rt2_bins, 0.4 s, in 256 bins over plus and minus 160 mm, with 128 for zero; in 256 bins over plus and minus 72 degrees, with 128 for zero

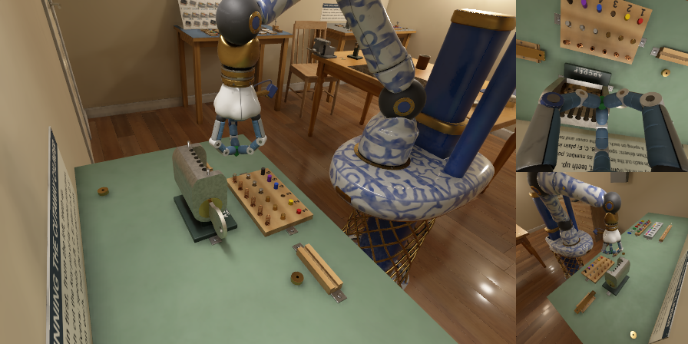R 525 -28 190, -1 0 -100, 29 96 0, 6, tips 0 -11 132, 10 5 132, -9 5 132. Base. Camera 767 443 514, -44 -69 -58, -87 49 7

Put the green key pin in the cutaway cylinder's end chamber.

0 174 128 132 128 128 131 255 128 128 128 128 128 128 128 128 128 128 128 128
